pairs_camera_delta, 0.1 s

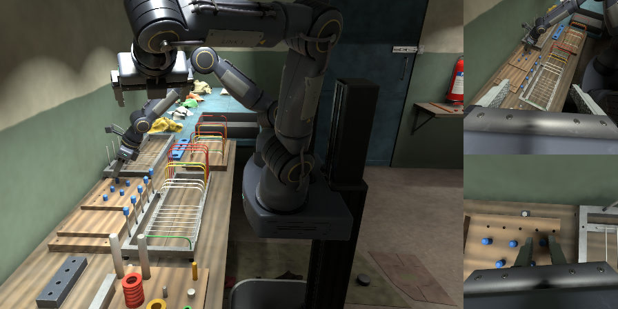R -437 65 1157, -50 82 29, -11 -39 91, 27. L -158 -114 613, -25 30 92, 94 -13 30, 110. Base. Camera 1445, 0 -92 -39

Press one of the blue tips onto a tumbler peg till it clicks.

R: position x=-1 y=+9 z=+5 | L: position x=+0 y=+0 z=+0 | base forward=+0 left=+0 turn_left=+0.0
